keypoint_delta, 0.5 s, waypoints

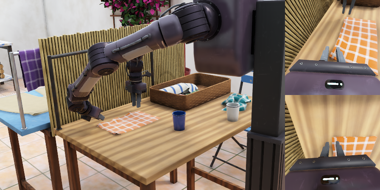R -61 541 1595, -3 100 4, 72 6 -69, 22. L -232 540 1434, 34 61 72, 85 13 -51, 23. Camera 583, -2 29 96, 100 5 0

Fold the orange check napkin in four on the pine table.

R518470492484496510499502508 L497469483501507493495505499
